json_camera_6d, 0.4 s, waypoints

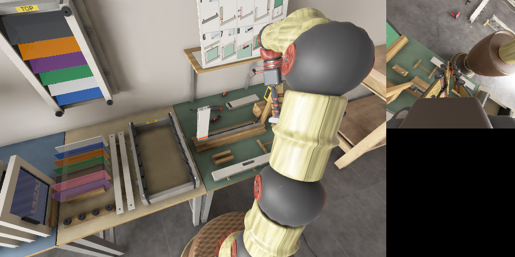R 333 -64 745, 26 88 39, -55 47 -69, 7. Base. Head -19 52. Camera 867, 0 -62 -79
{"arm": {"position": [0.333, -0.064, 0.745], "rotation": [0.791, 0.039, -0.611, -0.554, 0.471, -0.686], "gripper": 0.007}, "base": [0.000, 0.000, 0.000], "head": [-0.330, 0.900]}

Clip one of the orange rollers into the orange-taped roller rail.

{"arm": {"position": [0.297, -0.056, 0.752], "rotation": [0.868, -0.327, -0.374, -0.238, 0.387, -0.891], "gripper": 0.000}, "base": [0.000, 0.000, 0.000], "head": [-0.330, 0.900]}
